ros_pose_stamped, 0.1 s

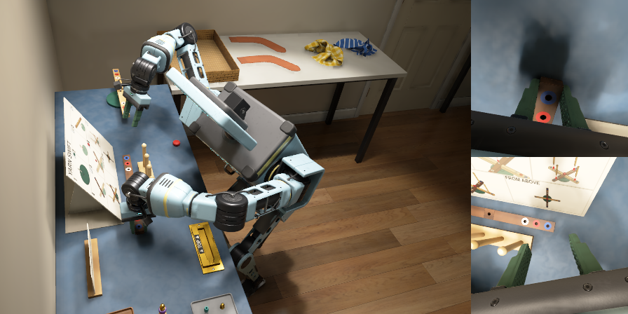R 384 -348 190, 34 0 -94, 0 -100 0, 56. L 566 -2 13, 0 0 -100, 91 -40 0, 30. Base. Camera 1005 794 1147, -56 -51 -65, -74 66 12
right_pose: {position: {x: 0.3842, y: -0.3484, z: 0.1905}, orientation: {x: -0.985, y: -0.001, z: -0.173, w: 0.001}}
right_gripper: {position: 0.0556}
left_pose: {position: {x: 0.5662, y: -0.0025, z: 0.0131}, orientation: {x: 0.838, y: 0.546, z: 0.001, w: 0.000}}
left_gripper: {position: 0.0300}
base: {forward: 0.0000, left: 0.0000, turn_left: 0.000}

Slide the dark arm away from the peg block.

right_pose: {position: {x: 0.3842, y: -0.3482, z: 0.1905}, orientation: {x: -0.985, y: -0.001, z: -0.173, w: 0.001}}
left_pose: {position: {x: 0.5805, y: 0.0308, z: 0.0131}, orientation: {x: 0.837, y: 0.547, z: 0.001, w: 0.000}}
left_gripper: {position: 0.0288}
